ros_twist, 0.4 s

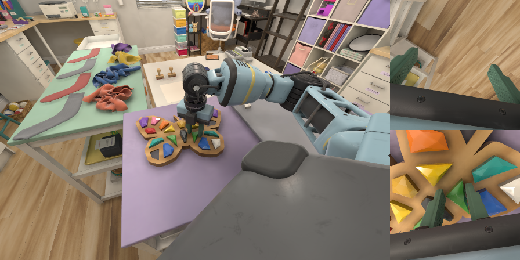R 473 -311 35, 1 -1 -100, -91 -42 0, 33. L 414 335 286, 0 0 -100, 0 100 0, 110. Base. Head -43 46. Camera 198 -55 432, 51 -47 -72, -68 -73 0

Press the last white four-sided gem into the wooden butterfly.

right_twist: {linear: {x: 0.001, y: 0.000, z: 0.057}, angular: {x: 0.00, y: 0.00, z: 0.00}}
right_gripper: {position: 0.033}
left_twist: {linear: {x: 0.000, y: 0.000, z: 0.000}, angular: {x: 0.00, y: 0.00, z: 0.00}}
left_gripper: {position: 0.110}
cmd_vel: {linear: {x: 0.000, y: 0.000}, angular: {z: 0.000}}
head: {pan: 0.00, tilt: 0.00}
